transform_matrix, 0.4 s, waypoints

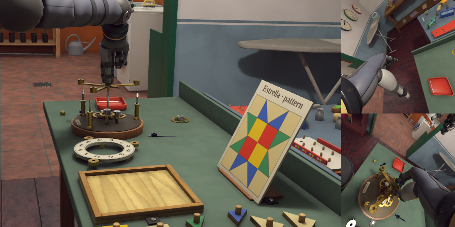R 460 -309 945, 0 0 -100, 43 90 0, 7, tips 14 35 124, 24 57 126, 6 58 125, -9 41 57, -21 40 52. L 631 -25 1109, 0 0 -100, -100 0 0, 96, tips 15 12 123, 21 -106 124, 4 -106 125, -13 -107 122, -28 -104 102. Base. Camera -137 -1465 1230, 55 79 -28, 83 -56 5
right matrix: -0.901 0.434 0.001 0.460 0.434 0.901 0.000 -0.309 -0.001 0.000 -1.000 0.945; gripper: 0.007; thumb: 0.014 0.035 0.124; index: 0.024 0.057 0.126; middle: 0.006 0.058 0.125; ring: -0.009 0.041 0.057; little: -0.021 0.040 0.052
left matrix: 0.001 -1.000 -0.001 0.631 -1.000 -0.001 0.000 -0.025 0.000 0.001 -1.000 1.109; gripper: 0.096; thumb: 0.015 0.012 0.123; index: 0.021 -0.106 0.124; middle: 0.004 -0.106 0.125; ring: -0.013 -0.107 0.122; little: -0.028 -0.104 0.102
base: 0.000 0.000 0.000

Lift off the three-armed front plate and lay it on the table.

right matrix: -0.901 0.434 0.001 0.460 0.434 0.901 0.000 -0.309 -0.001 0.001 -1.000 0.945; gripper: 0.000; thumb: 0.017 0.053 0.118; index: 0.022 0.047 0.122; middle: 0.006 0.049 0.121; ring: -0.010 0.044 0.056; little: -0.022 0.042 0.050
left matrix: 0.001 -1.000 -0.001 0.630 -1.000 -0.001 0.000 -0.025 0.000 0.001 -1.000 1.109
